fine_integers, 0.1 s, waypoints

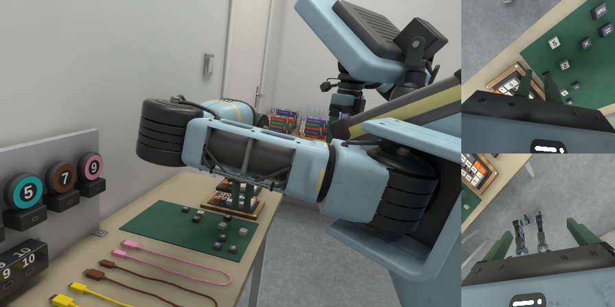R 330 -155 233, 0 0 -100, 0 -100 0, 110. L 445 114 53, 1 0 -100, 38 92 0, 25. Base. Camera -35 717 398, 64 -72 -27, -73 -68 10
33048,-15546,23273,-31408,9,-7,11000,44547,11391,5267,6087,30748,-32,2500,0,0,0

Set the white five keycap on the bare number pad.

33054,-15563,23295,-31413,6,0,11000,40417,15058,4267,16354,26797,-59,2500,4,-55,0
